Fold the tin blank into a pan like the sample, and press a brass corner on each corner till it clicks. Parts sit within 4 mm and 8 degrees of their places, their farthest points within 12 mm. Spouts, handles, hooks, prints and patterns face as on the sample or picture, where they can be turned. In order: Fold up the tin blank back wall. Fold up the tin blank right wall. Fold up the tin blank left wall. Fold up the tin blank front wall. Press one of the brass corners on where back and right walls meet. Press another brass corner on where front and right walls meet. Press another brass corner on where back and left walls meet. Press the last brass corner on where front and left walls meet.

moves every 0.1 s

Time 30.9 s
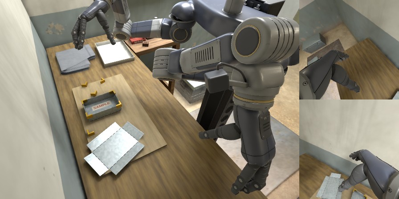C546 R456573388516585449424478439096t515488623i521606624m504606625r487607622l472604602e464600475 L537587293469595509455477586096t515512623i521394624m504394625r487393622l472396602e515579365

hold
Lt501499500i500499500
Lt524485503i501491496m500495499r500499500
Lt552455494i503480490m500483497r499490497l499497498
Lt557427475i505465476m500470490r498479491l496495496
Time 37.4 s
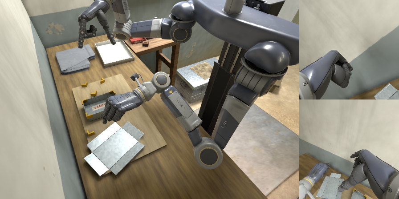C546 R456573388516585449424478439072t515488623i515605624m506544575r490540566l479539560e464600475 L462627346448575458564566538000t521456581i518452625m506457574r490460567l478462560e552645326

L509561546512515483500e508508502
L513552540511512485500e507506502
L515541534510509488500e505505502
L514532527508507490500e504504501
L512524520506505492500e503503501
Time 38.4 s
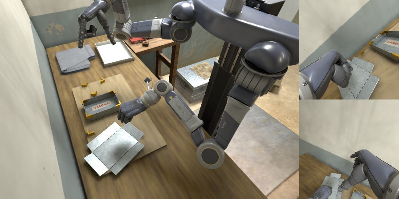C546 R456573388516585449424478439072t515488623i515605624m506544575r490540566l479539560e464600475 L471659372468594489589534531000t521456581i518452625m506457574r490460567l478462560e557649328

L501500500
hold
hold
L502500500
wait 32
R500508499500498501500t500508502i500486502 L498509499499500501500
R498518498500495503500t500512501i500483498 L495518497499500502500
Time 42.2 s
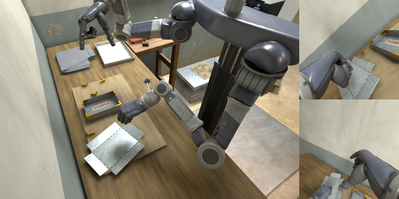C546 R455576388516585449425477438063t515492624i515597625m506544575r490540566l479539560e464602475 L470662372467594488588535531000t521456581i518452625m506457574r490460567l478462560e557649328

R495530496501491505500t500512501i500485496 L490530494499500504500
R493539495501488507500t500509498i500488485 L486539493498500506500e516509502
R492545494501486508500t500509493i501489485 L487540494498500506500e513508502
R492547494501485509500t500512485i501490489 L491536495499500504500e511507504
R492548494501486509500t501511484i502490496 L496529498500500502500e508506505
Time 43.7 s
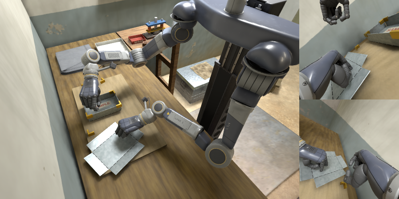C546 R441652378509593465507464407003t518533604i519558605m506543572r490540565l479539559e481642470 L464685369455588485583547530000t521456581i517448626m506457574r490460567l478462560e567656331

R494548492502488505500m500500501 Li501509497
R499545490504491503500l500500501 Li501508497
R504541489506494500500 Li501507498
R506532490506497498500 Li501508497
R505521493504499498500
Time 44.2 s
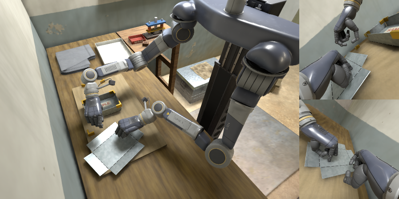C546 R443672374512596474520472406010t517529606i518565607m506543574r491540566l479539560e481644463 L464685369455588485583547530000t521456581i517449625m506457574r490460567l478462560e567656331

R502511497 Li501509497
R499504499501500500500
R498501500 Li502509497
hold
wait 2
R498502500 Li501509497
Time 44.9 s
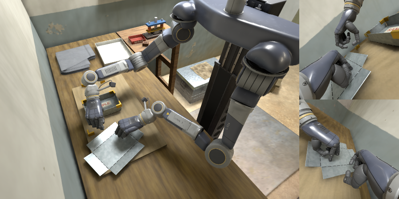C546 R444674373512596476520474406010t517529606i518565607m506543574r491540566l479539560e482644462 L464685369455588485583547530000t521456581i517451625m506457574r490460567l478462560e567656331

R497503500
hold
hold
hold
R499507500t500497500i500502500 Li502509497
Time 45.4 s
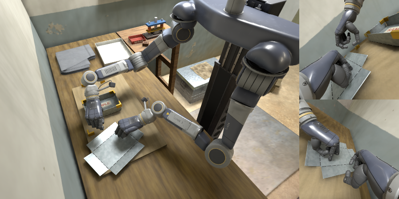C546 R443675373512596476520474406010t517529606i518565607m506543574r491540566l479539560e481644462 L464685369455588485583547530000t521456581i517451625m506457574r490460567l478462560e567656331

R498514500 L500521503i502510496
R498520500 L500521504
R499523499501500500500
R499522499 L500522504i502512496
R499519499502500501500
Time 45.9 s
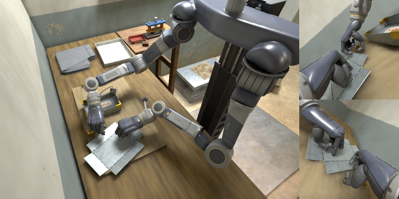C546 R443685372512597477520475405014t518526606i518567607m506543574r491540566l479539560e483646461 L464685369455588485583547530000t521456581i517450625m506457574r490460567l478462560e567656332

R500515499e500500500 Li502513495
R500511499 Li502511496
R502506498
R506505495i499501501
R508504493
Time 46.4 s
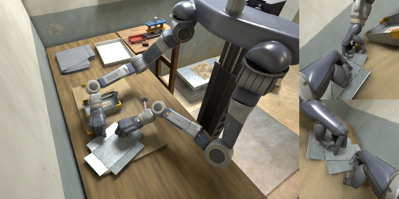C546 R445687371511597478520477405015t516526606i517568608m506543574r491540566l479539560e484646461 L464685369455588485583547530000t521456581i517451625m506457574r490460567l478462560e567656332

R508504492
R507501493t501501500
R507499493t502502500 Li502511496
R507495493498500499500
R508492492496499498500t504504499 L501521504
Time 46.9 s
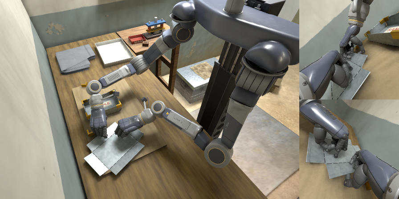C546 R446686370511597477520475405018t513522609i517568608m506543574r491540566l479539560e485647461 L463685369455588484583547530000t521456581i517451625m506457574r490460567l478462560e567656332

R509489491494499496500t505506497 Li502511495
R509488491492500495500t506507496
R509487492491500495500t506508496 Li502513494
R509488492490500495500t506508496 Li502512495
R509490492491500495500t506509496 Li502511496
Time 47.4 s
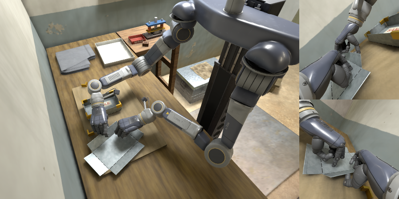C546 R450680366519591462517459410018t516523607i517568608m506543574r491540566l479539560e487649460 L463685369455588485583547530000t521456581i517450625m506457574r490460567l478462560e567656332

R508493493492500496500
R507495494495500497500t506510496 Li503514494
Li503515493
Li502516493
Rt506510496
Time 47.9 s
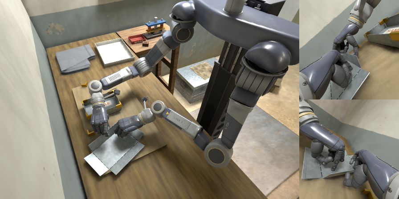C546 R451679366521588457516453413017t516523607i517568608m506543574r491540566l479539560e489651460 L463685370455588485583547530000t521456581i517451625m506457574r490460567l478462560e567656332

hold
Rt506510497 Li503516493
R505497496
R507496495
R508495493t507510497 Li503517493
R509495492
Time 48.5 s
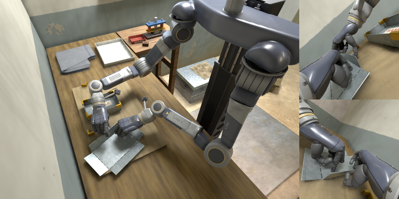C546 R451679365521588457516453413018t516523608i517568608m506543574r491540566l479539560e489651460 L463685370455588485583547530000t521456581i517451625m506457574r490460567l478462560e567656332

R509495492
R509495493
hold
hold
Li503515493
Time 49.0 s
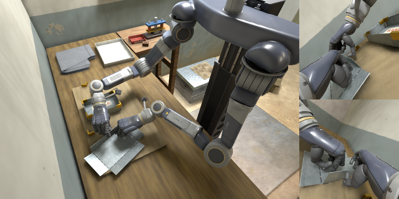C546 R453677364521588457516453413018t517523608i517568608m506543574r491540566l479539560e489651460 L463685370455588485583547530000t521456581i517453624m506457574r490460567l478462560e566656332

hold
Rt506509498 Li503515493
hold
hold
R505503499501499500500 L503522501
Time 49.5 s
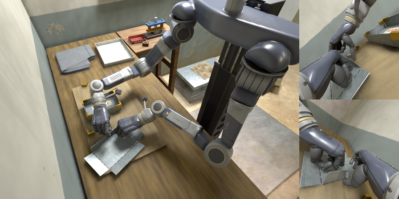C546 R453677364521588457516453413015t518525607i517568608m506543574r491540566l479539560e489651460 L463685370455588485583547530000t521456581i517451625m506457574r490460567l478462560e567656332

R506505501503499501500t504507498 L504522499
R507507504505500502500 L504522498
R508509506506500503500 L504522497i504518492
R508510506507500503500t503502500e501501508
R506510506507500502500
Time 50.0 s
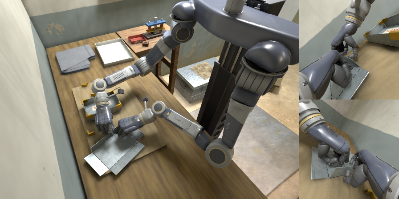C546 R455681368517593466518463409010t520530605i517568608m506543574r491540566l479539560e490652463 L464685370455588486583548529000t521456581i517449626m506457574r490460567l478462560e568656331

R503508506505500502500t502500501 Li504520491
R500506505t501499501 Li504521490
R497504505t498497501 Li505522490
R495504505501499500500t497496501
R494503504t497497500
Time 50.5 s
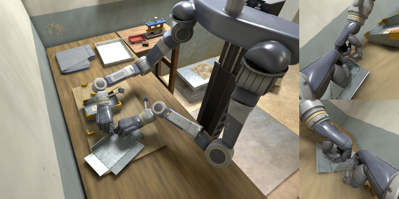C546 R454682371516594469520467408014t519527606i517569608m506543574r491540566l479539560e490652464 L464685370454588486583548529000t521456581i517449625m506457574r490460567l478462560e568656331

R495501502i500499499 Li505523489
R496501501 Li505524489
Li505524488
Ri500497499 Li505524488
hold
Ri501496498 Li505524488
hold
Ri501495498
Rm500501500
R496501501 Li505524488
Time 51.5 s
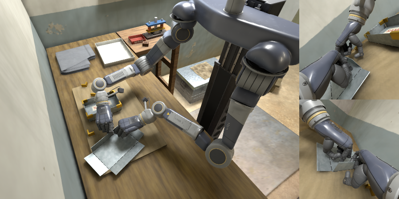C546 R454683371516594470520467408015t518526606i518569608m506544574r491540566l479539560e490651464 L464685370455588486583548529000t521456581i517451625m506457574r490460567l478462560e567656331

R495501502i500495498
R494501503
R493501504i500494498 Li505523488
R492500504
Ri500493498m500499500
R493501503i500492497
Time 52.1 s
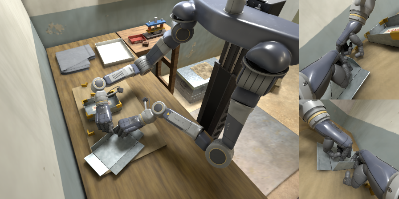C546 R454683372516594470521467408015t518526606i517570609m506544574r491540566l479539560e489651464 L464685370454588486583548529000t521456581i517451625m506457574r490460567l478462560e567656331

hold
Ri500492497
hold
Ri501491497
R493501504
Ri501491496
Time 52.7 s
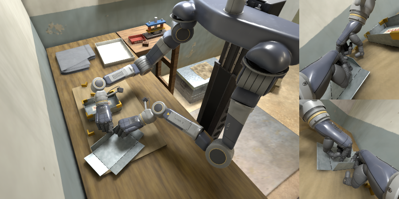C546 R453682372516594470521467408015t518526606i517569608m506543574r491540566l479539560e489651464 L464685370454588486583548529000t521456581i517451625m506457574r490460567l478462560e567656331

hold
hold
R495500502
R497498501m500501500 L503521498
R499491500i501491495 L503518498
R500483500 L502514498
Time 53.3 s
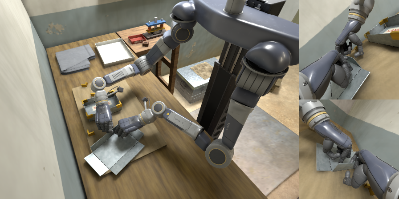C546 R454682372516594470520467408014t518526606i517567608m506544574r491540566l479539560e489651465 L464685370455588486583547529000t521456581i517452625m506457574r490460567l478462560e567656331

R499479501 L501506499
R499480501i500495497 L501499500500500496500
R501488500i499503502 L503494499501504497500i504518489
R502495500500501500500i499506503 L504490496501508499500i503512492e505491484
R503498500500502500500i499506503m500499500 L505491492502512499500i499496502
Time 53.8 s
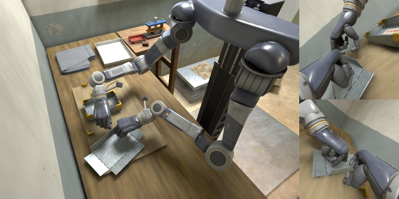C546 R453673372516594470519467408012t518526606i518564606m506544574r491540566l479539560e488650465 L464682368458590489586544525000t521457581i520468616m506457574r490460567l478462560e567654328

R505500501500503500500 L506497490503516499500i498492505
R510502502501508500500 L507500489504517499500i498489506
R515502502501514501500 L507500489504518499500
R517501503501517501500e527517512 L507500490504518500500i499496502
R518501503502517501500 L507500490504517499500i499496501
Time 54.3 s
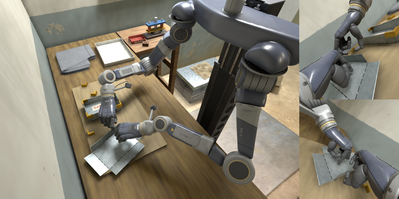C546 R459673372509595469501469405014t518526606i517567608m506543574r491540566l479539560e498656470 L467681364459591509591542499000t521456581i518455623m506457574r490460567l478462560e575642311

R518501503502517501500 L507501490504517499500
R518501503501518501500 L506501489504518499500
R518500503501518501500 L506501489504518499500
R517500502501517501500 L505500490504517499500
R517501503502517501500 L505500491505517499500
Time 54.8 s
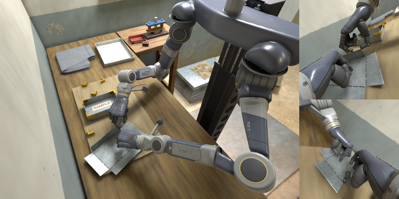C546 R467673374498595470473470409014t518526606i517567608m506543574r491540566l479539560e517665469 L470681358465590526588541474000t521456581i518455624m506457574r490460567l478462560e569614297

R517501503502518501500 L505500491505518500500
R518501503502518501500 L505501491504517500500
R518501503502518501500 L505503493503515499500
R517501503502518502500 L505509496502510499500
R516502503502517502500 L504515499
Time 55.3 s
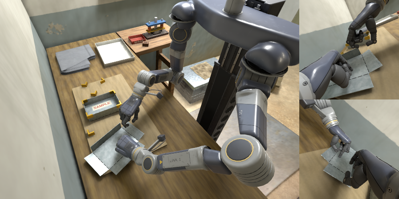C546 R477673375486596476441472424014t518526606i517567608m506543574r491540566l479539560e539669463 L473682354477588541576543452000t521456581i518455624m506457574r490460567l478462560e558599299

R515506503502515501500 L504517502500501500500
R512510503501513501500e532496493 L505516503
R507519502501508501500 L505519503
R501527501501503500500 L505522504i500498501
R498527500501500499500 L504522504i500498501
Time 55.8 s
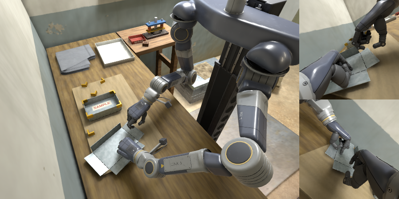C546 R482680376480596481428473437014t518526606i517567608m506543574r491540566l479539560e556666459 L474685353475587543575545452000t521456581i517452625m506457574r490460567l478462560e559603299

R497522499502500498500 Li500498501
R497517499 Li500501500
R496512500501500499500 Li500503499
R495506497
R492505494 Li501505498
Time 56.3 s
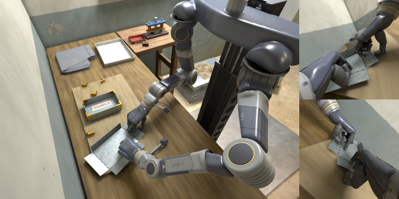C546 R482687375482597483427476436014t517526606i517567608m506543574r491540566l479539560e555667460 L475685353475587543575546452000t521456581i517448626m506457574r490460567l478462560e560603299

R490504492 Li501504499
R490504492t500501500 Li501506498
R491501493 Li501506498
R492499495 L501522506i501506498
R493495495498500501500
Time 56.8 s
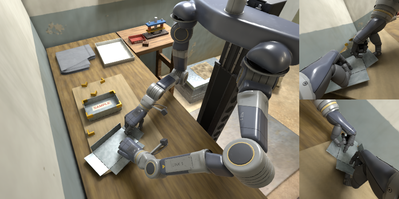C546 R479687372483597484427476436015t517525607i517567608m506543574r491540566l479539560e543669462 L475685353475587543575546452000t521456581i517450625m506457574r490460567l478462560e560604299

R494492496496500503500 Li501506498
R494489496495500505500t500503498 Li501507498
R494489495494500506500 Li501507497
R493489494493500507500e522497493
R493490495492500508500t500503498e525496493 Li501507498
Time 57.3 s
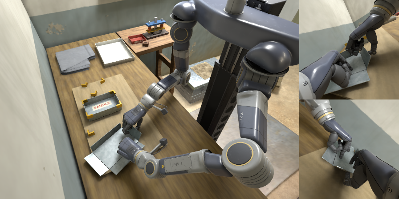C546 R476682369474593474430463439015t517525607i517567608m506543574r491540566l479539560e548668461 L474685353475587543575546452000t521456581i517452624m506457574r490460567l478462560e559603299

R494491495492500508500t500504498e520496495 L503522505498501497500
R495494496494500506500e514497497
R494496496496500503500e502500499 Li501506498
R494498496t500504498
R496500498500500500500
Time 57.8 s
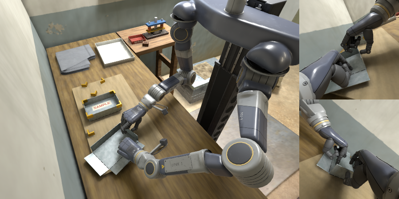C546 R474678366465587466434451443014t517526606i517567608m506543574r491540566l479539560e553667459 L475685353475587543575546452000t521456581i517451625m506457574r490460567l478462560e559603299

hold
hold
R499505502502500498500 L502522503
R501507504504500495500t501503499 L501522500
R502509506506500493500t501500500 L501522498
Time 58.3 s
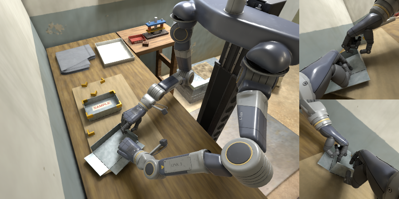C546 R475679368469590469432456441011t517529605i517567608m506543574r491540566l479539560e552667460 L475685353475586544575546452000t521456581i517451625m506457574r490460567l478462560e559603299

R502510507507500493500t500498501 L500521496
R503509507505500494500 L500521496
R503507506503500496500t500498501
R503504504502500498500 Li501508497
R502503503
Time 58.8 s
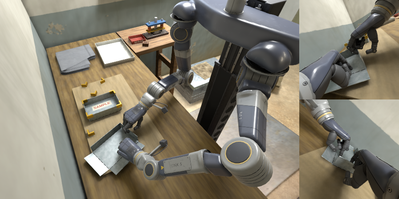C546 R477682371475594476430465438014t517527606i517568608m506543574r491540566l479539560e551668460 L475685353476586545574546452000t521456581i517449625m506457574r490460567l478462560e559603299

Li501509496
Li502511495
Li501510496
hold
Ri500497499 Li501512495
Li502512495
